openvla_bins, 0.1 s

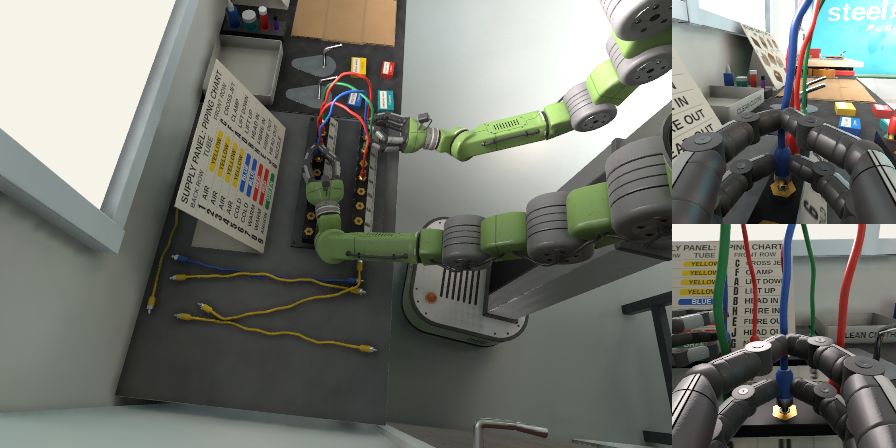R 91 -253 1081, -99 -15 -6, 12 -92 38, 0, tips 18 -2 145, 18 6 147, -18 11 145, -18 -11 145. L -43 -184 1046, -14 -93 34, 99 -11 10, 0, tips 20 3 146, 18 -7 147, -18 -12 145, -18 10 145. Base. Camera 1776, 3 -39 -92

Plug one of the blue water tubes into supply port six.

128 129 131 128 128 128 0 128 128 128 128 128 128 128 128 128 128 128 128 128 130 131 128 128 128 1 128 128 128 128 128 128 128 128 128 128 128 128 128 128 128
